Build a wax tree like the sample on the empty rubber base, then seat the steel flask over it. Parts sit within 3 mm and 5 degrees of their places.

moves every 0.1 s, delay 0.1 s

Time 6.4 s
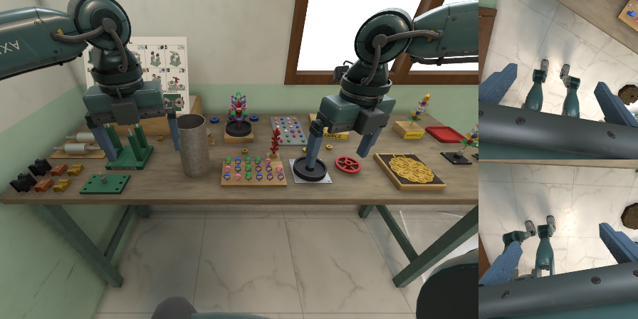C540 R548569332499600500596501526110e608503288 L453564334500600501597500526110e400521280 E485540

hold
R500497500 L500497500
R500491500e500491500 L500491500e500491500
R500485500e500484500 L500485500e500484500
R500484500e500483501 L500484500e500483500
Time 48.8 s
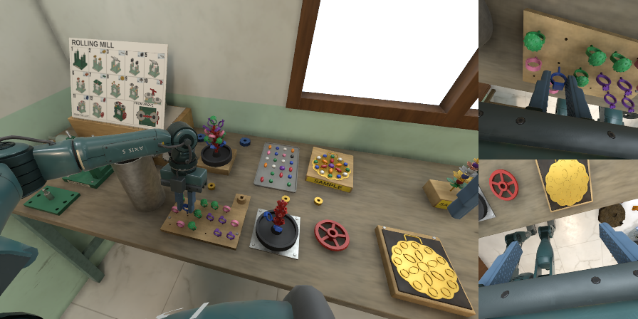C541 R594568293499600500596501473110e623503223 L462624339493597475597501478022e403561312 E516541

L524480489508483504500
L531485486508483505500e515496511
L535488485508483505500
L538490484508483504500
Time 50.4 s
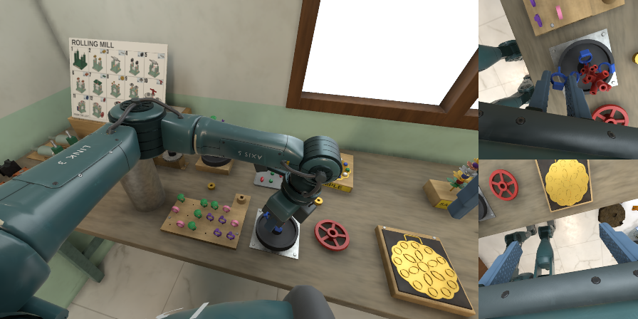C541 R594568293499600500596501473110e623503223 L521609318475597508569512572022e460550325 E516541

L531505509508483504500
L526507513508483504500
L521508515509483504500
L511513515509484504500
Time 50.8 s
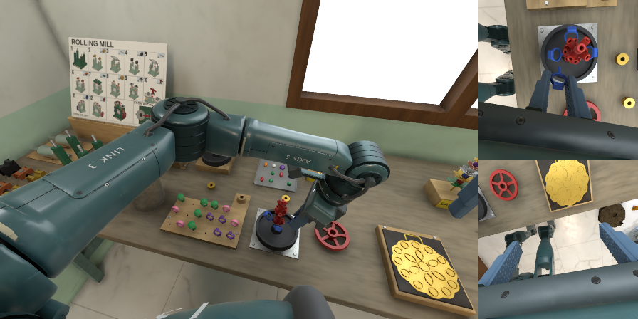C541 R594568293499600500596501473110e623503223 L534611321467594512548506588022e478547320 E516541

L502516512508485504500
L495515508505490503500
L493511504502495501500
L494506502
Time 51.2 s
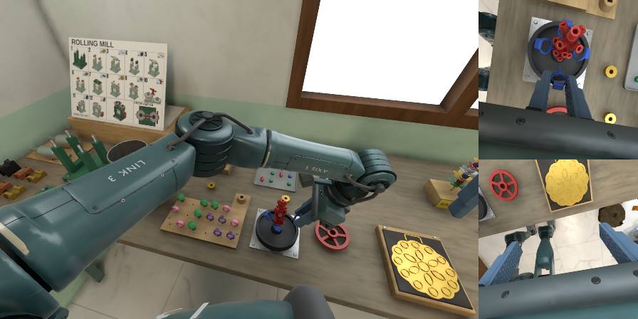C541 R594568293499600500596501473110e623503223 L536616326458590514529499596022e485551316 E516541

L497503501
hold
hold
L499500500501500500500
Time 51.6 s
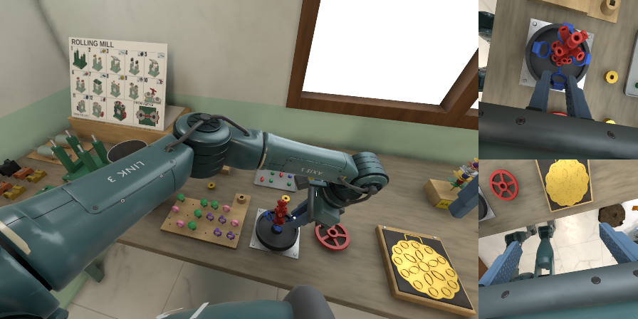C541 R594568293499600500596501473110e623503223 L534618327458590513527498596022e484551316 E516541

L498501500
L497502501
L497503501
L497504501
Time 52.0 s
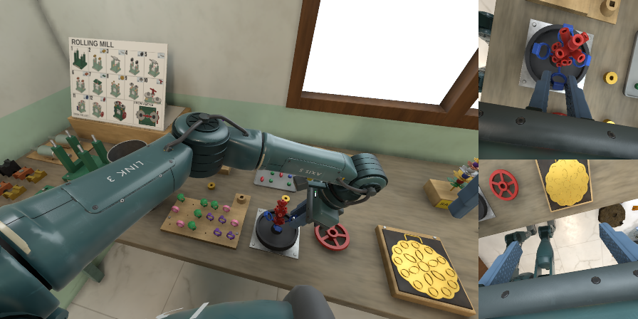C541 R594568293499600500596501473110e623503223 L534618327458590514527497596022e483552317 E516541

L497504501
L497504501
L497504501
L498502500
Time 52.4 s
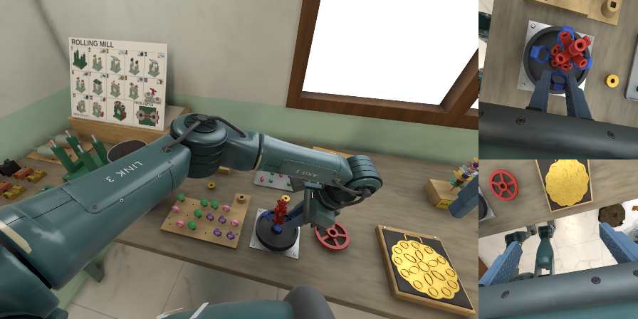C541 R594568293499600500596501473110e623503223 L533620327458590514527497596022e482552317 E516541

hold
hold
L500500500
hold
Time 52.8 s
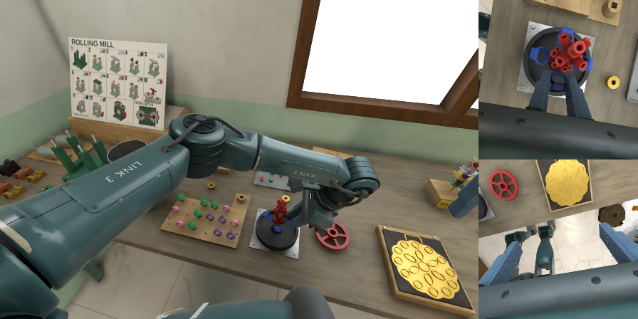C541 R594568293499600500596501473110e623503223 L532621327458590514527497596022e482553317 E516541

hold
L500500500500500500504
hold
hold
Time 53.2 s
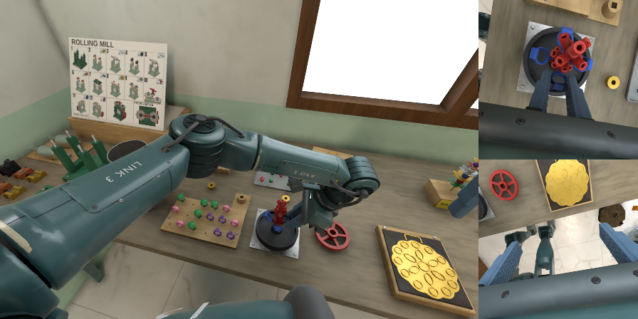C541 R594568293499600500596501473110e623503223 L532621327458590514527497596024e482553317 E516541

hold
L501499500
L505493499
L509485497500501500500
L510481495501506500500
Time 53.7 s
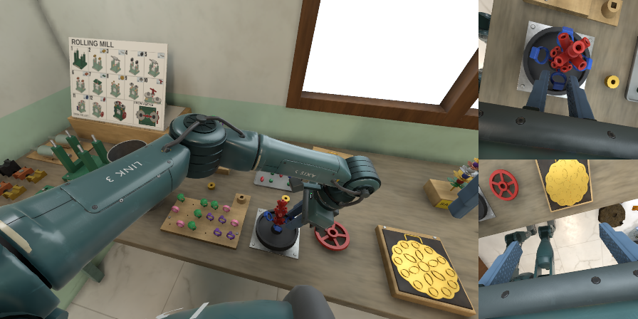C541 R594568293499600500596501473110e623503223 L533620327458590514527498596026e483552317 E516541

L507481493501511501500
L499484489502516501500
L489488486502519501500
L479493485502519502500e483482510
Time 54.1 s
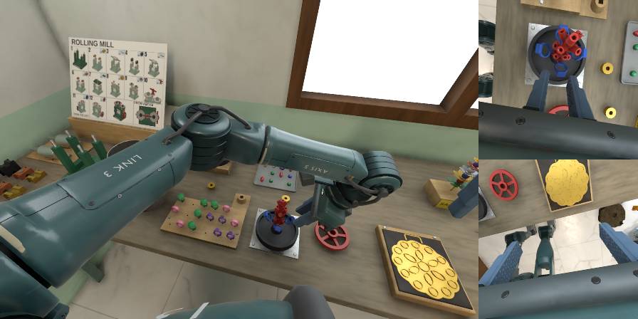C541 R594568293499600500596501473110e623503223 L535612324460589521541496591026e484547317 E516541

L474496486501519502500e481479511
L469498490501519502500
L466498494501519502500
L464499499501519502500
